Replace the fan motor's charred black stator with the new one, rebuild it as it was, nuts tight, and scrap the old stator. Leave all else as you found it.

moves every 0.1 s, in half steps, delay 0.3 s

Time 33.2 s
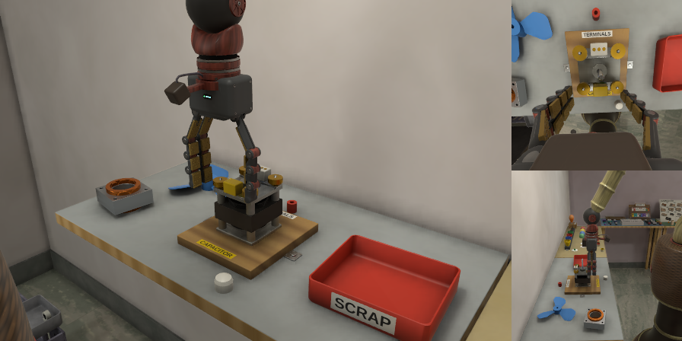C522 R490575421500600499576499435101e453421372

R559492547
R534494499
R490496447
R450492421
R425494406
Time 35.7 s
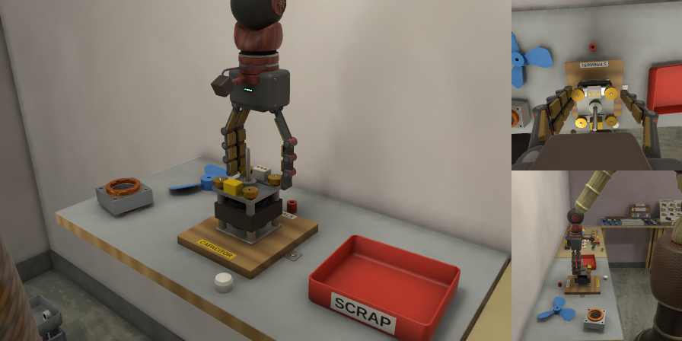C522 R501575431501600501576500435099e458425375

R464494493
R508496544
R547500573
R574500587
R577496594
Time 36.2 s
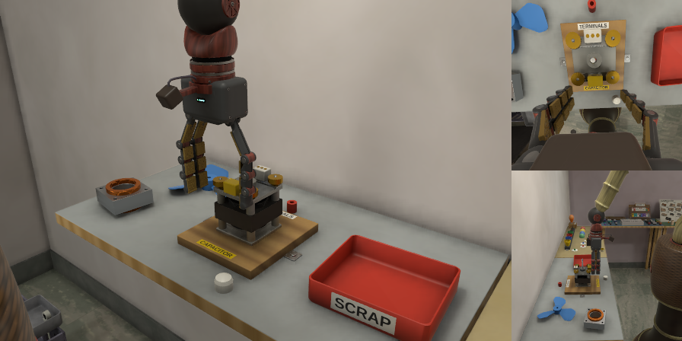C522 R486574415501600501576500435098e451418368

R571496590
R568494576
R559492547
R534496499
R490496447
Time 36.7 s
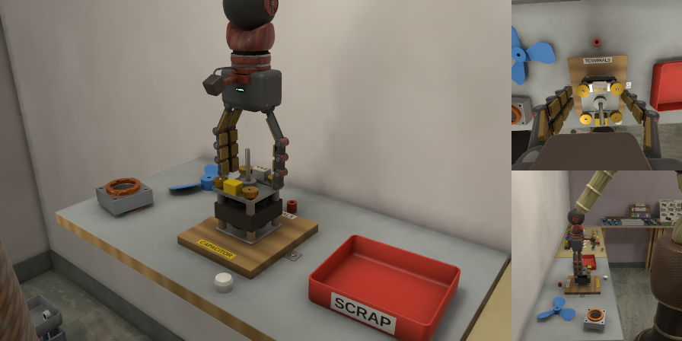C522 R501575435500600498576499435101e459428378

R451492423
R425494406
R424494401
R427494402
R429496413
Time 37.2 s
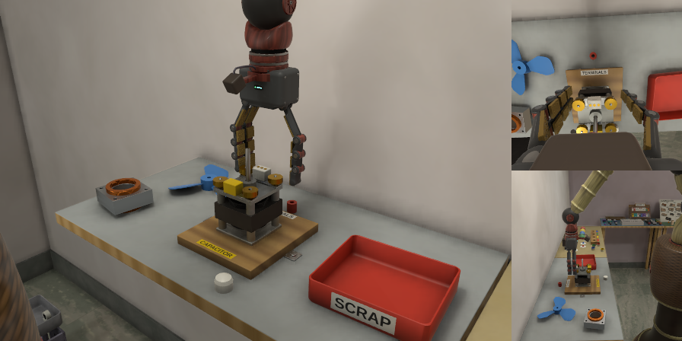C522 R505575435500600500576500435099e460428377

R442496448
R462496491
R508496544
R549500575
R574498587
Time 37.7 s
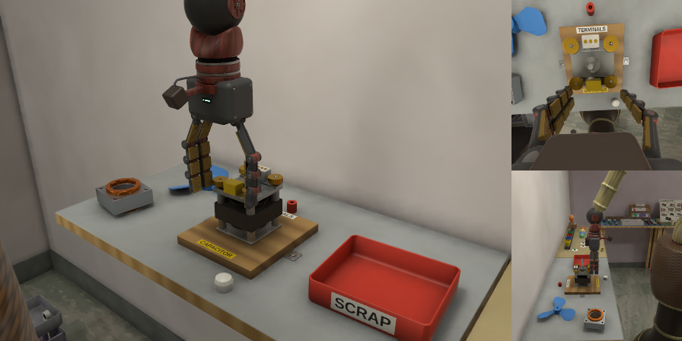C522 R487575415501600501576500435098e452418367

R577496594
R572496589
R568496576
R558490550
R534494499
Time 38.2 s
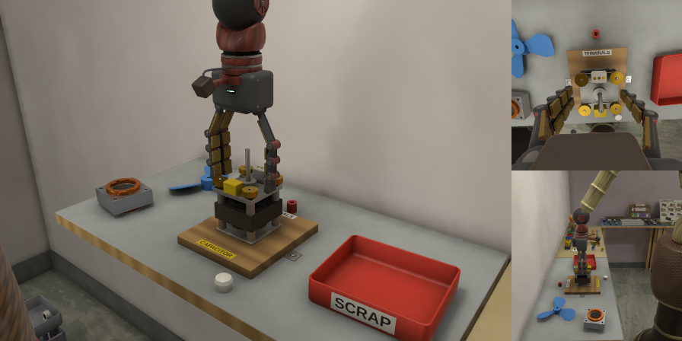C522 R498575431500600499576500435098e457426376

R490496447
R450494421
R425494406
R423494400
R427494402
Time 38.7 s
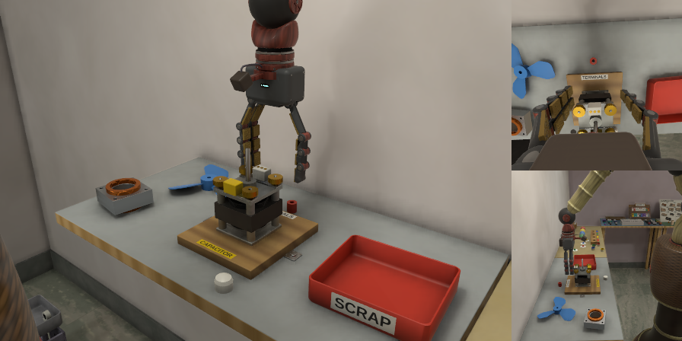C522 R508575439500600500576500435099e462431379

R431496412
R456496437
hold
hold
hold
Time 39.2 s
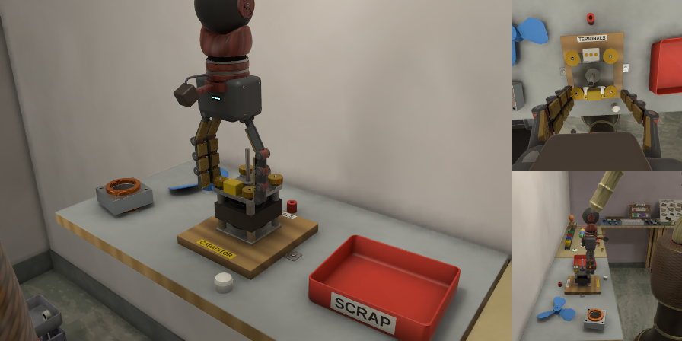C522 R490575418501600501576500435099e453419368

R496498501499500501500
R490496504
R478494512
R493496534
R530496560
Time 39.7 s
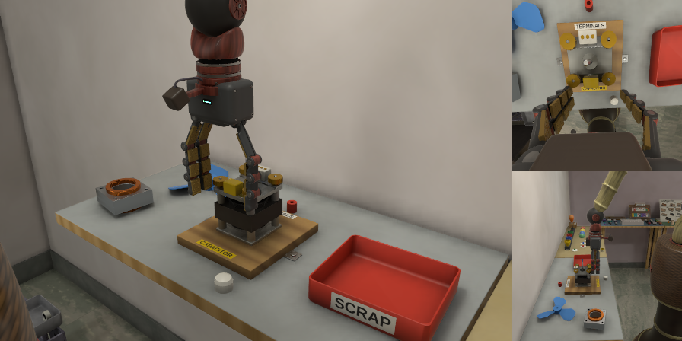C522 R488575414500600500576500435098e452419367

R566498578
R579498587
R577496597
R569498588
R563492564
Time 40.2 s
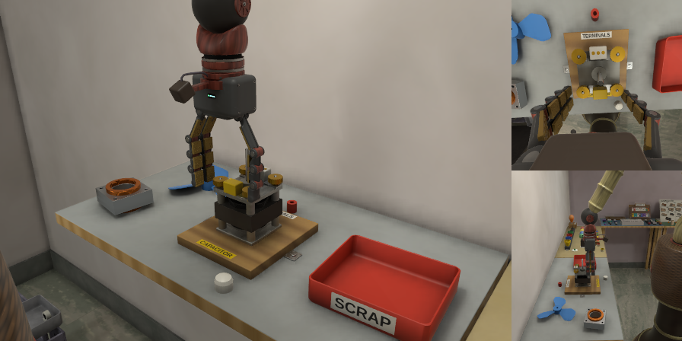C522 R491575423500600499575499434101e454423373

R548492524
R514496468
R471494432
R435494413
R423494400
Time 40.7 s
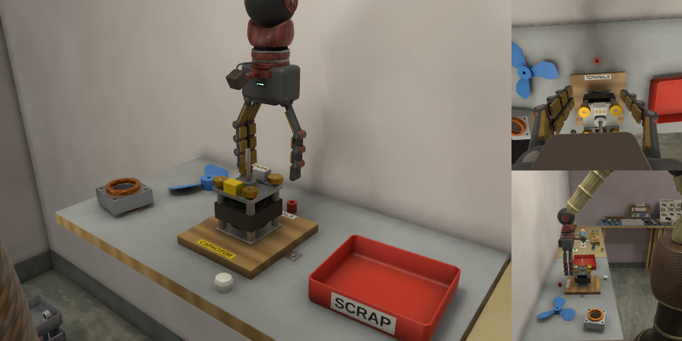C522 R508575442500600499576500435098e462432381

R424494401
R428496406
R436496429
R449496468
R485496519
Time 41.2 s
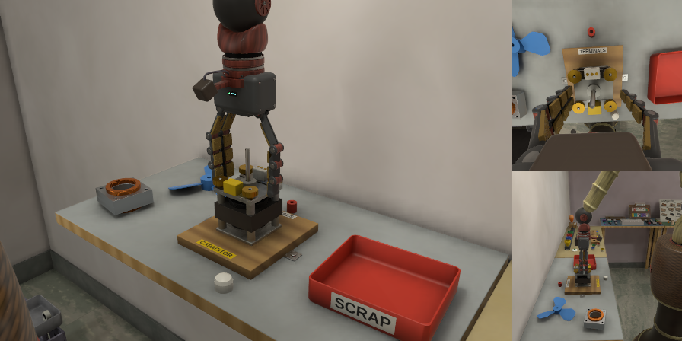C522 R495575424501600501576500435100e456422371

R528500561
R562500584
R576498587
R576496593
R569496586
